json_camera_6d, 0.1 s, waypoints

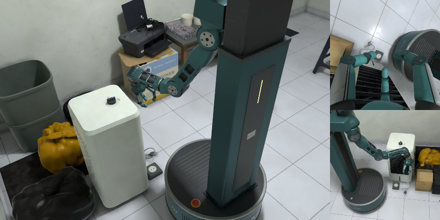R -98 -52 1737, 41 69 59, 49 38 -79, 50, tips 0 -33 152, 29 17 153, -29 17 153. Camera 1525, -4 -77 -64
{"arm": {"position": [-0.098, -0.052, 1.737], "rotation": [0.771, -0.611, 0.179, 0.486, 0.382, -0.786], "gripper": 0.050, "thumb": [0.000, -0.033, 0.152], "index": [0.029, 0.017, 0.153], "middle": [-0.029, 0.017, 0.153]}}

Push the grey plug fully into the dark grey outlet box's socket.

{"arm": {"position": [-0.097, -0.028, 1.757], "rotation": [0.780, -0.600, 0.176, 0.477, 0.388, -0.789], "gripper": 0.049, "thumb": [0.000, -0.034, 0.153], "index": [0.029, 0.017, 0.153], "middle": [-0.029, 0.017, 0.153]}}
